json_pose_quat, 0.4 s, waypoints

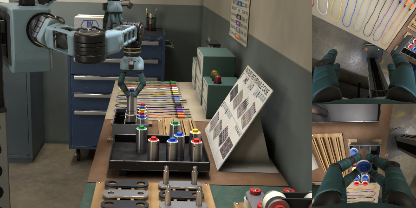R 347 -305 178, 0 -1 -100, -90 43 -1, 9, tips 19 -12 130, 19 13 131, -19 15 131, -19 -14 131. L 465 173 337, 0 0 -100, 0 -100 0, 112, tips 19 66 131, 19 -66 131, -19 -66 131, -19 66 131. Base. Camera -364 -1911 603, 43 86 -26, 90 -44 3
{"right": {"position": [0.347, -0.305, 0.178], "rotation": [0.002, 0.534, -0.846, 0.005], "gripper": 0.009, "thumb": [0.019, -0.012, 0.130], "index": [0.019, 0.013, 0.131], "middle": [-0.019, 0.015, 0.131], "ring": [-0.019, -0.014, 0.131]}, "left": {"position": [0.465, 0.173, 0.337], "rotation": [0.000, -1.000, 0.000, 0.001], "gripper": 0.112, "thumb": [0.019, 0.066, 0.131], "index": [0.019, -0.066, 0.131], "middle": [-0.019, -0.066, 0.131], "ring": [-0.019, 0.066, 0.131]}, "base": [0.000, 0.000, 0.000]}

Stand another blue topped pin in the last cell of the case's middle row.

{"right": {"position": [0.345, -0.301, 0.152], "rotation": [-0.001, 0.535, -0.845, 0.000], "gripper": 0.000, "thumb": [0.018, -0.003, 0.126], "index": [0.019, -0.006, 0.122], "middle": [-0.019, -0.003, 0.123], "ring": [-0.019, 0.005, 0.122]}, "left": {"position": [0.464, 0.173, 0.337]}}
